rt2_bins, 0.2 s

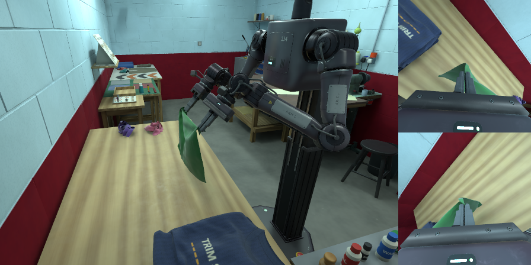R 514 -95 1131, 66 1 -75, -47 -77 -43, 1. L 513 139 1134, 67 2 -74, 48 -77 41, 2. Base. Camera 730 857 1463, -25 -87 -42, -96 28 0

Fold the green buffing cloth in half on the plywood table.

0 117 129 128 127 131 127 255 117 129 127 127 132 128 255 128 128 128
